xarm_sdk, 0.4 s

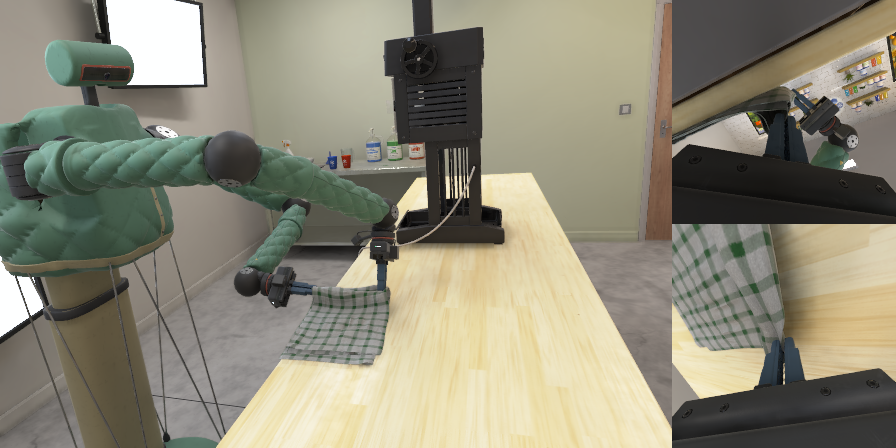R 865 34 993, -2 -42 -91, 4 91 -42, 4. L 662 27 982, 99 -4 -9, 9 79 61, 3. Camera 1092 -1110 1499, -28 93 -26, 96 26 -10
right.set_servo_cartesian([864.6, 34.2, 992.7, -155.2, -0.1, 177.3])
right.set_gripper_position(35)
left.set_servo_cartesian([662.2, 27.1, 982.3, 98.7, 51.9, 94.3])
left.set_gripper_position(20)

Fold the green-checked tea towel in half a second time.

right.set_servo_cartesian([866.8, 63.0, 964.7, -151.9, 0.2, 177.7])
right.set_gripper_position(32)
left.set_servo_cartesian([663.7, 52.9, 958.0, 99.6, 57.5, 95.6])
left.set_gripper_position(0)
